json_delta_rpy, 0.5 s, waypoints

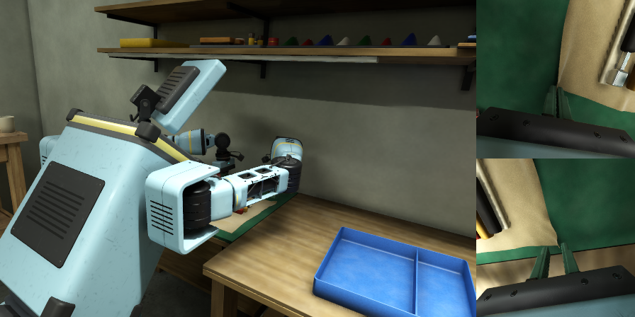R 652 -203 40, -14 0 -99, 99 0 -14, 23. L 635 45 21, -1 -13 -99, -100 0 1, 2. Base. Camera -428 -712 513, 81 53 -27, 56 -83 5

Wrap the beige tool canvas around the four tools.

{"right": {"position": {"x": -34.6, "y": 13.4, "z": 50.6}, "rotation": {"roll": -0.4, "pitch": -6.9, "yaw": 4.1}, "grip": 0.25}, "left": {"position": {"x": -0.1, "y": 0.0, "z": 0.0}, "grip": 0.00}}
